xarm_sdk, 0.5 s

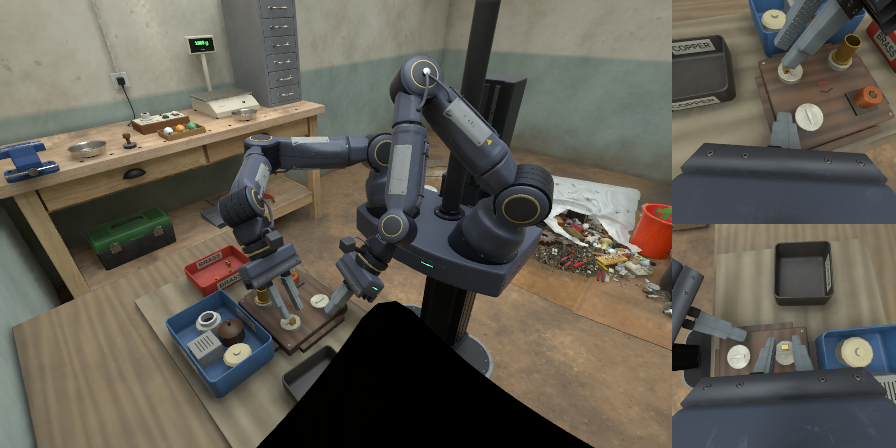R 548 -31 88, 1 57 -82, 100 -1 0, 23. L 466 1 49, 63 -26 -73, -37 -93 0, 0. Base. Camera 816 380 591, -59 -60 -54, -71 71 -2
right.set_servo_cartesian([548.1, -30.8, 88.1, 180.0, -34.5, 89.5])
right.set_gripper_position(177)
left.set_servo_cartesian([466.2, 0.7, 49.5, 179.9, -42.8, -21.9])
left.set_gripper_position(0)
base.move(0.0, 0.0, 0.0)

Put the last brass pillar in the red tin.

right.set_servo_cartesian([548.3, -28.2, 82.5, 180.0, -34.6, 89.9])
left.set_servo_cartesian([465.4, 1.0, 42.0, 180.1, -41.8, -22.1])
base.move(0.1, 0.0, 0.0)
